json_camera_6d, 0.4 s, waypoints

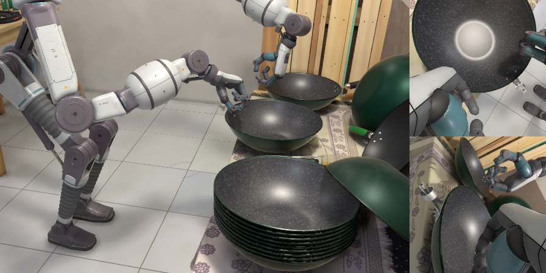R 132 -96 1613, 42 90 8, 75 -39 54, 0, tips 24 47 133, 28 69 136, 9 55 80. L 205 -252 1784, -78 26 57, -30 -95 1, 2, tips 24 -42 133, 27 -74 136, 9 -54 93. Base. Camera 1347, 2 -89 -46
{"right": {"position": [0.132, -0.096, 1.613], "rotation": [-0.514, 0.168, 0.841, 0.748, -0.392, 0.536], "gripper": 0.000, "thumb": [0.024, 0.047, 0.133], "index": [0.028, 0.069, 0.136], "middle": [0.009, 0.055, 0.080]}, "left": {"position": [0.205, -0.252, 1.784], "rotation": [-0.551, 0.165, -0.818, -0.305, -0.952, 0.013], "gripper": 0.002, "thumb": [0.024, -0.042, 0.133], "index": [0.027, -0.074, 0.136], "middle": [0.009, -0.054, 0.093]}, "base": [0.000, 0.000, 0.000]}

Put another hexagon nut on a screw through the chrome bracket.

{"right": {"position": [0.080, -0.096, 1.620], "rotation": [-0.403, 0.447, 0.799, 0.695, -0.419, 0.584], "gripper": 0.001, "thumb": [0.024, 0.051, 0.131], "index": [0.028, 0.065, 0.133], "middle": [0.009, 0.055, 0.080]}, "left": {"position": [0.206, -0.252, 1.784], "rotation": [-0.551, 0.166, -0.818, -0.305, -0.952, 0.012], "gripper": 0.002, "thumb": [0.024, -0.042, 0.133], "index": [0.027, -0.073, 0.135], "middle": [0.008, -0.055, 0.093]}, "base": [0.000, 0.000, 0.000]}
